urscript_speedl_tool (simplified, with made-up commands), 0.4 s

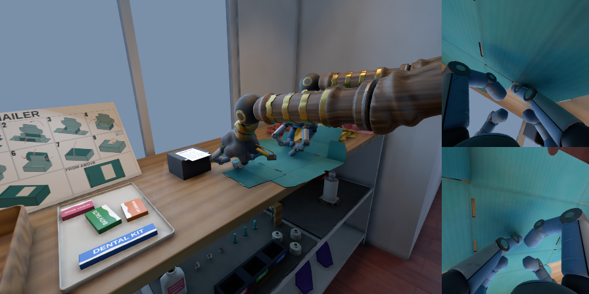R 278 291 779, -25 96 -15, -97 -24 5, 6, tips 0 9 174, 34 0 132, 0 34 132, -34 0 132. L 37 291 712, -13 79 61, 17 62 -77, 14, tips 0 -1 178, 34 0 132, 0 -34 132, -34 0 132. Base. Camera 305, -2 30 95, 100 6 0

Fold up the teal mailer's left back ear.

right: speedl(in_tool([0.000, 0.000, 0.000, 0.00, 0.00, 0.00]), a=5)
right: rq_move(230)
right: set_thumb([0.000, -0.013, 0.007])
right: set_index([0.000, 0.000, 0.000])
right: set_middle([0.000, 0.000, 0.000])
right: set_ring([0.000, 0.000, 0.000])
left: speedl(in_tool([0.016, -0.005, 0.004, 0.00, 0.00, 0.00]), a=5)
left: rq_move(236)
left: set_thumb([0.000, 0.002, 0.002])
left: set_index([0.000, 0.000, 0.000])
left: set_middle([0.000, 0.000, 0.000])
left: set_ring([0.000, 0.000, 0.000])
set_base([0.000, 0.000, 0.000])
